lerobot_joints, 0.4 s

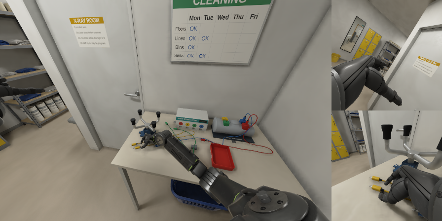R joints 26 21 -22 84 39 -51 40, 623 -129 32, 12 63 -77, 98 -19 -1, 14, tips 13 21 104, 13 58 105, 6 37 62, -8 34 55, -18 33 50. L joints 121 55 -101 125 23 -76 161, 578 176 493, 86 -48 -18, -51 -83 -23, 81, tips 13 10 103, 18 -89 104, 3 -89 105, -11 -90 102, -24 -88 86. Torso joints 774. Base. Head -28 33. Camera 132 -42 604, 74 -39 -55, -47 -88 0
{"right_j1.pos": 26.3, "right_j2.pos": 21.0, "right_j3.pos": -21.8, "right_j4.pos": 84.3, "right_j5.pos": 39.5, "right_j6.pos": -51.1, "right_j7.pos": 40.4, "right_grip.pos": 17, "right_thumb_x.pos": 12.6, "right_thumb_y.pos": 20.7, "right_thumb_z.pos": 104.3, "right_index_x.pos": 12.7, "right_index_y.pos": 57.8, "right_index_z.pos": 105.3, "right_middle_x.pos": 5.6, "right_middle_y.pos": 37.0, "right_middle_z.pos": 62.3, "right_ring_x.pos": -8.5, "right_ring_y.pos": 33.6, "right_ring_z.pos": 55.5, "right_little_x.pos": -18.2, "right_little_y.pos": 33.0, "right_little_z.pos": 49.9, "left_j1.pos": 120.6, "left_j2.pos": 54.9, "left_j3.pos": -100.5, "left_j4.pos": 125.0, "left_j5.pos": 23.5, "left_j6.pos": -75.6, "left_j7.pos": 160.9, "left_grip.pos": 100, "left_thumb_x.pos": 12.7, "left_thumb_y.pos": 10.3, "left_thumb_z.pos": 103.3, "left_index_x.pos": 17.7, "left_index_y.pos": -89.0, "left_index_z.pos": 104.3, "left_middle_x.pos": 3.3, "left_middle_y.pos": -89.5, "left_middle_z.pos": 105.3, "left_ring_x.pos": -10.5, "left_ring_y.pos": -90.1, "left_ring_z.pos": 102.1, "left_little_x.pos": -23.6, "left_little_y.pos": -87.9, "left_little_z.pos": 85.7, "t1.pos": 773.8, "forward.pos": 0.0, "left.pos": 0.0, "turn_left.pos": 0.0, "pan.pos": -27.9, "tilt.pos": 33.0}

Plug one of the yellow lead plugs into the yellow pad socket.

{"right_j1.pos": 28.3, "right_j2.pos": 16.9, "right_j3.pos": -23.7, "right_j4.pos": 77.5, "right_j5.pos": 37.3, "right_j6.pos": -47.1, "right_j7.pos": 39.2, "right_grip.pos": 18, "right_thumb_x.pos": 12.4, "right_thumb_y.pos": 20.4, "right_thumb_z.pos": 104.8, "right_index_x.pos": 12.3, "right_index_y.pos": 58.3, "right_index_z.pos": 105.1, "right_middle_x.pos": 5.6, "right_middle_y.pos": 37.1, "right_middle_z.pos": 62.4, "right_ring_x.pos": -8.6, "right_ring_y.pos": 33.4, "right_ring_z.pos": 55.8, "right_little_x.pos": -17.7, "right_little_y.pos": 33.0, "right_little_z.pos": 49.2, "left_j1.pos": 120.6, "left_j2.pos": 54.9, "left_j3.pos": -100.5, "left_j4.pos": 125.1, "left_j5.pos": 23.5, "left_j6.pos": -75.6, "left_j7.pos": 160.9, "left_grip.pos": 100, "left_thumb_x.pos": 12.7, "left_thumb_y.pos": 10.3, "left_thumb_z.pos": 103.3, "left_index_x.pos": 17.7, "left_index_y.pos": -89.0, "left_index_z.pos": 104.3, "left_middle_x.pos": 3.3, "left_middle_y.pos": -89.5, "left_middle_z.pos": 105.3, "left_ring_x.pos": -10.5, "left_ring_y.pos": -90.1, "left_ring_z.pos": 102.1, "left_little_x.pos": -23.6, "left_little_y.pos": -87.9, "left_little_z.pos": 85.7, "t1.pos": 773.8, "forward.pos": 0.0, "left.pos": 0.0, "turn_left.pos": 0.0, "pan.pos": -27.8, "tilt.pos": 33.1}
